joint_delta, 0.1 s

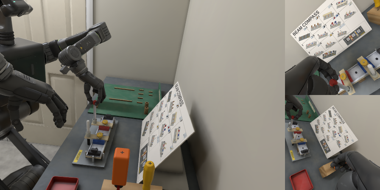R joints 108 57 -69 72 107 -92 -28, 518 -352 311, 0 0 -100, 64 77 0, 64, tips 14 7 124, 21 86 126, 4 87 126, -13 87 122, -27 89 109. L joints 122 18 -104 113 76 -87 109, 445 23 171, 2 0 -100, -97 -26 -2, 9, tips 15 -35 124, 24 -58 125, 6 -61 125, -11 -43 56, -22 -41 51. Torso joints 266. Base. Camera 846 -651 593, -23 87 -43, 94 31 11

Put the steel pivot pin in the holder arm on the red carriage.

R500500500500500500500499t500500500i500500500m500500500r500500500l500500500 L489497492505486504512491t501487496i498507497m500507497r500500500l501501500 B500500500
